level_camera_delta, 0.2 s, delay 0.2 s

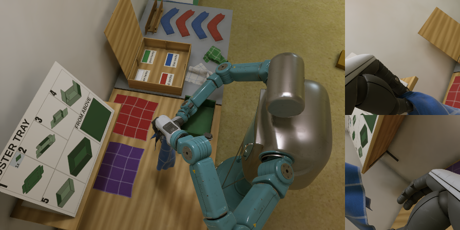R -8 1089 523, 8 -8 -99, -100 0 -8, 47, tips 15 16 125, 21 78 125, 4 78 125. L -50 813 431, -34 90 26, 58 42 -70, 0, tips 12 -40 125, 21 -46 124, 6 -49 126. Base. Camera 1256, 0 85 52, 100 0 0

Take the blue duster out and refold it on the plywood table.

R507501470499504501501t500500500i500501500m500501499 L500500500t506468485i497517491m499511494 B500500500
